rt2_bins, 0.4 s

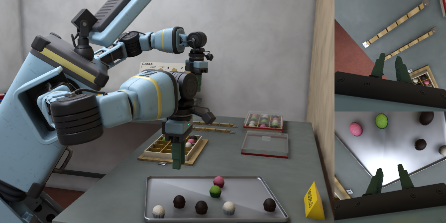R 400 -395 88, 0 1 -100, -41 -91 0, 35. L 590 305 172, 0 0 -100, 35 -94 0, 25. Base. Camera 221 -1430 458, 14 97 -22, 99 -14 1

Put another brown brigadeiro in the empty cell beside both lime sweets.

0 120 68 114 128 128 128 174 128 128 128 128 128 128 196 128 128 128
